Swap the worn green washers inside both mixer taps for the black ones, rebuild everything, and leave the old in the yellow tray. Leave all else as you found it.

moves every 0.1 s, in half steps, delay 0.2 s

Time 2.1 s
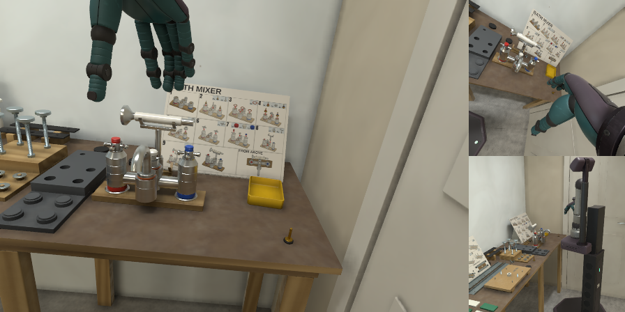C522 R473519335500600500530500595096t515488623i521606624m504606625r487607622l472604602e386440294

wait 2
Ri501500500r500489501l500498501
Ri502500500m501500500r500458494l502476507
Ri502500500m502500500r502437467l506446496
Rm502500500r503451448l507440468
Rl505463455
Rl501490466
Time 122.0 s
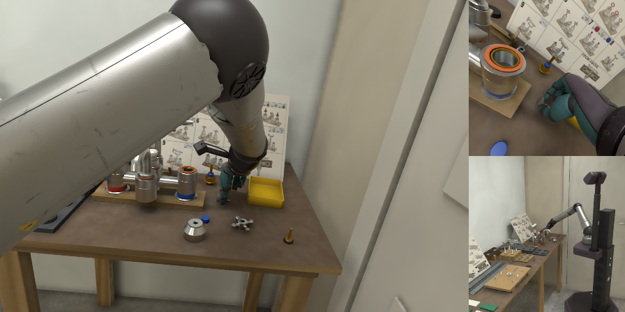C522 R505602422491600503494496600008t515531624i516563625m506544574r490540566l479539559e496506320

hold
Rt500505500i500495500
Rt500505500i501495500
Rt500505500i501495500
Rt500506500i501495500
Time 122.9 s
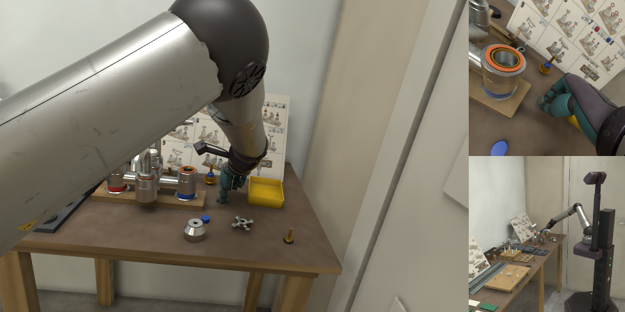C522 R505602422491600503494496600000t515537626i516555627m506544574r490540566l479539559e496506320

R500496500m500500497r500500497l501501497
R502472501m500500497r500500497l501501497
R511446506500502500500m500500497r500500497
R544432526500520500500i502489496m500500497r500500497l500500498
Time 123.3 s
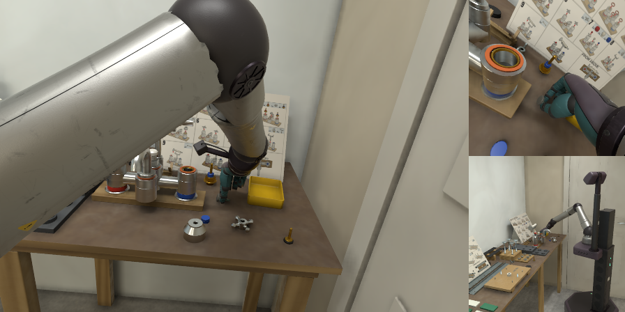C522 R505602422491600503494496600000t515539624i516555625m506544571r490540563l479539556e496505320

R582434550500542500500m500500497r500500497l500500498
R617446576500562500500
R638458589500572500500m500500497r500501498l500501498
R640474590501572498500
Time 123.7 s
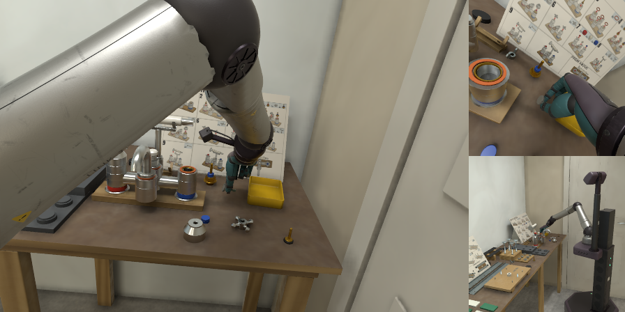C522 R513593427491600504506497600000t515539624i516555625m506544567r490540559l479540553e491503324

R626490583501566498500m500500497r500501498
R587512559501546496500
R549532534m500501498r499501499l500501499
R521544514
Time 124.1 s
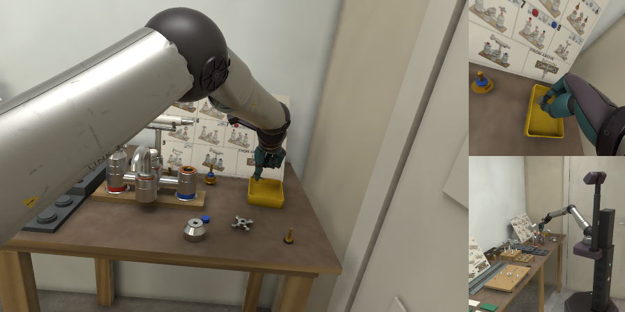C522 R534590440492599507542497591000t515539624i516555625m506544564r490541557l479541552e486515339

R508546503501504498500
R502546501t502511496r500501499
R501542498
R499532497
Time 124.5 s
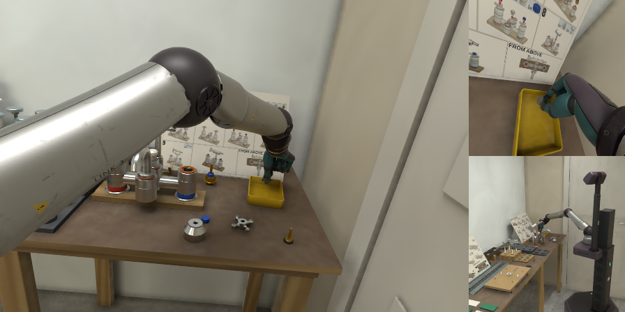C522 R538596444494600507549497587000t515539624i516555625m506545563r490542556l478542551e486520342

hold
hold
hold
hold
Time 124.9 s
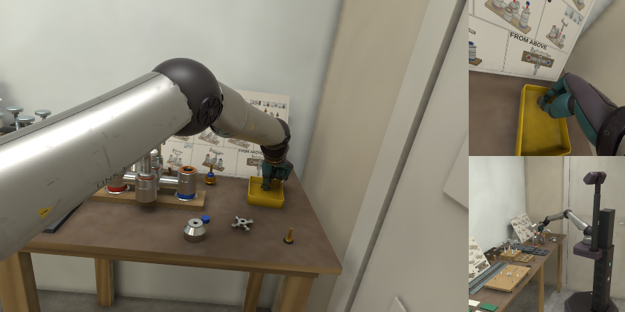C522 R538601444494600507549496587000t515539624i516555625m506545563r490543556l478542551e486522343

Rt501506498i501494498
Rt500500501i500499500
Rt500498500i500502500
Rt500496500i499504500
Rt500493499i499508499m500500502r500499502l500499501
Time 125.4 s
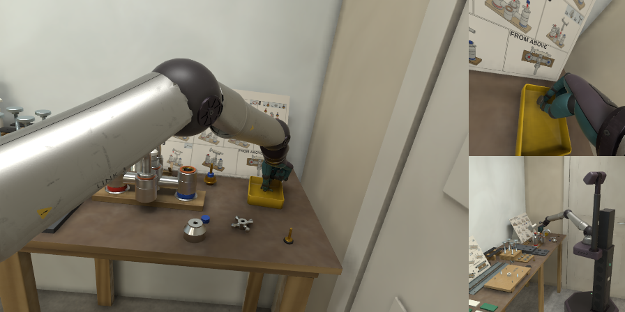C522 R538601444494600507549496587000t515537625i516555626m506545563r490543556l478542551e486522343

Ri499507500m500497504r500498506l501497503
Rm500500505r500499505l500499504
Rm500498505r500499503l500499503
R499488497m500500507r500500502l500501504
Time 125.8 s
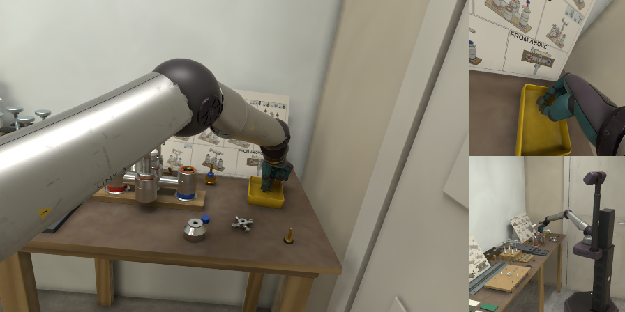C522 R538601444494600507549496587007t515531624i515563625m507543566r490541559l478540553e486522343

R498470499r500500502l501499504
R498452499r500500502l501499504
R498442499m500501502r500500502
R499450497r500500502
